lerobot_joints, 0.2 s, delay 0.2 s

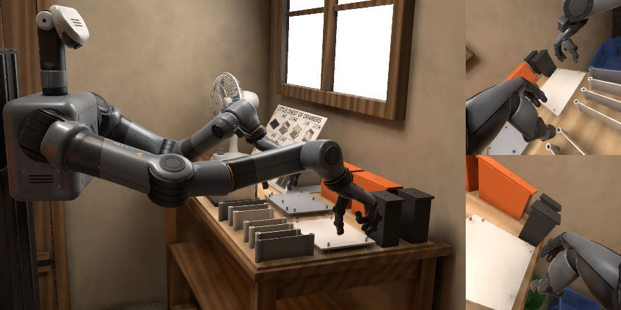R joints 65 32 -46 56 53 -60 25, 794 -169 828, -1 7 -100, 99 14 -1, 50, tips 17 13 124, 27 80 124, 6 80 125, -13 40 67. L joints 49 27 -37 103 31 -88 46, 635 28 887, 2 -8 -100, -98 19 -3, 50, tips 17 -13 124, 27 -80 125, 6 -80 125, -13 -40 67. Torso joints 514. Base. Camera 415 -1319 1262, 7 98 -21, 100 -7 1
{"right_j1.pos": 65.2, "right_j2.pos": 32.3, "right_j3.pos": -45.8, "right_j4.pos": 56.3, "right_j5.pos": 53.2, "right_j6.pos": -60.2, "right_j7.pos": 25.0, "right_grip.pos": 53, "right_thumb_x.pos": 16.7, "right_thumb_y.pos": 13.1, "right_thumb_z.pos": 123.8, "right_index_x.pos": 26.6, "right_index_y.pos": 80.2, "right_index_z.pos": 124.5, "right_middle_x.pos": 5.6, "right_middle_y.pos": 79.8, "right_middle_z.pos": 124.6, "right_ring_x.pos": -13.1, "right_ring_y.pos": 40.2, "right_ring_z.pos": 66.7, "left_j1.pos": 49.0, "left_j2.pos": 27.1, "left_j3.pos": -36.7, "left_j4.pos": 102.6, "left_j5.pos": 30.8, "left_j6.pos": -87.7, "left_j7.pos": 46.0, "left_grip.pos": 52, "left_thumb_x.pos": 17.1, "left_thumb_y.pos": -13.2, "left_thumb_z.pos": 123.7, "left_index_x.pos": 26.6, "left_index_y.pos": -80.1, "left_index_z.pos": 125.2, "left_middle_x.pos": 5.6, "left_middle_y.pos": -80.0, "left_middle_z.pos": 124.7, "left_ring_x.pos": -13.1, "left_ring_y.pos": -40.3, "left_ring_z.pos": 66.6, "t1.pos": 514.4, "forward.pos": 0.0, "left.pos": 0.0, "turn_left.pos": 0.0}

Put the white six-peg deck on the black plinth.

{"right_j1.pos": 64.6, "right_j2.pos": 30.6, "right_j3.pos": -46.4, "right_j4.pos": 53.9, "right_j5.pos": 52.5, "right_j6.pos": -57.6, "right_j7.pos": 24.2, "right_grip.pos": 52, "right_thumb_x.pos": 17.0, "right_thumb_y.pos": 13.1, "right_thumb_z.pos": 123.0, "right_index_x.pos": 26.4, "right_index_y.pos": 80.3, "right_index_z.pos": 124.5, "right_middle_x.pos": 5.6, "right_middle_y.pos": 78.9, "right_middle_z.pos": 124.4, "right_ring_x.pos": -13.2, "right_ring_y.pos": 40.2, "right_ring_z.pos": 66.8, "left_j1.pos": 53.0, "left_j2.pos": 22.0, "left_j3.pos": -39.4, "left_j4.pos": 86.3, "left_j5.pos": 21.9, "left_j6.pos": -86.0, "left_j7.pos": 57.9, "left_grip.pos": 52, "left_thumb_x.pos": 17.2, "left_thumb_y.pos": -13.2, "left_thumb_z.pos": 123.7, "left_index_x.pos": 26.2, "left_index_y.pos": -80.0, "left_index_z.pos": 125.1, "left_middle_x.pos": 5.6, "left_middle_y.pos": -80.0, "left_middle_z.pos": 124.6, "left_ring_x.pos": -13.2, "left_ring_y.pos": -40.2, "left_ring_z.pos": 66.7, "t1.pos": 514.4, "forward.pos": 0.1, "left.pos": 0.0, "turn_left.pos": 0.0}
